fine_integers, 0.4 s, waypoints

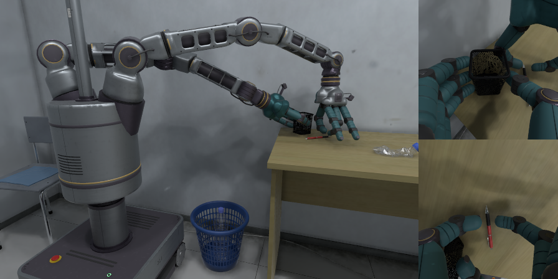R 470 -984 768, -7 -3 -100, -89 -44 7, 26, tips 0 -28 208, 37 164 207, 0 26 211, -37 164 207. L 518 -849 823, 56 -68 -48, -77 -63 0, 71, tips 0 52 232, 37 -49 235, 0 -48 234, -37 -46 235. Camera -897 -863 1106, 91 33 -27, 33 -94 -3
46987,-98393,76809,26195,-16288,-650,2627,0,-2834,20760,3685,16420,20674,0,2622,21070,-3685,16379,20662,51796,-84860,82266,21478,-10128,12788,7142,0,5191,23208,3685,-4943,23475,0,-4781,23448,-3685,-4647,23470

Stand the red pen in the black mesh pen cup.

47039,-98475,74997,26110,-16239,-594,2611,0,-2821,20763,3685,16461,20651,0,2589,21054,-3685,16385,20655,51789,-84877,82278,21475,-10127,12792,5623,0,4837,23170,3685,-4533,23401,0,-4632,23385,-3685,-4598,23466
